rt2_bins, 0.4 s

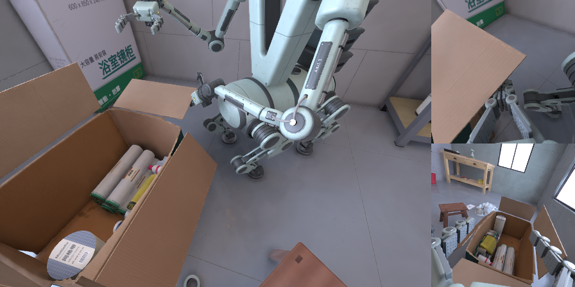R 531 -200 648, 55 81 -22, 83 -55 3, 116. L 373 -157 323, 15 -72 -68, -98 -20 0, 0. Camera 608 596 848, -29 -63 -72, -90 44 -2

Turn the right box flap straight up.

0 128 128 128 128 128 128 0 141 142 187 117 127 156 255
